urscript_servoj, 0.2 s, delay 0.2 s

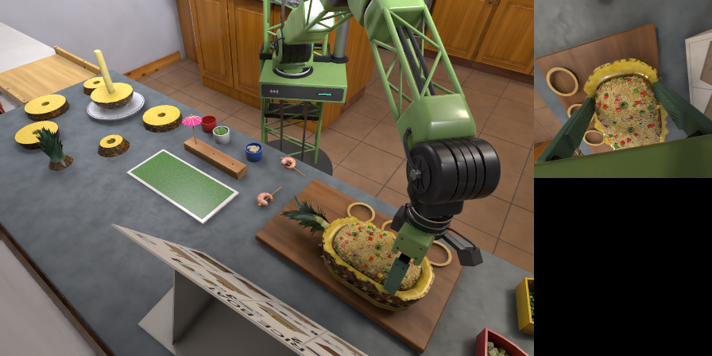R joints -15 53 61 0 65 -42, 1043 273 94, 0 1 -100, 84 -54 0, 98. Torso joints 580. Base. Camera 1417 64 650, -72 -9 -69, -12 99 -1
servoj([-0.2701, 0.9319, 1.0681, 0.0043, 1.1366, -0.7319])
rq_move(14)
set_torso([0.580])
set_base([0.000, 0.000, 0.0000])

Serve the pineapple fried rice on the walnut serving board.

servoj([-0.2700, 0.9321, 1.0679, 0.0052, 1.1366, -0.7323])
rq_move(0)
set_base([0.000, 0.000, -0.0001])
